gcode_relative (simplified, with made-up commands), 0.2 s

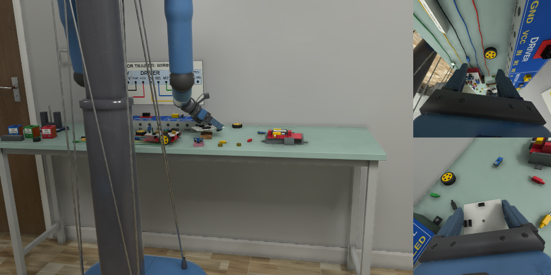R 499 -251 859, 45 -64 -62, -82 -57 0, 86. L 468 223 954, -8 -45 -89, 93 -35 9, 65. Base. Camera -1344 -644 1270, 94 23 -24, 23 -97 -3

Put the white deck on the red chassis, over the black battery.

T1 G91 G1 X-4.8 Y-41.4 Z12.6 A-0.3 B0.1 C-5.4 S75.6
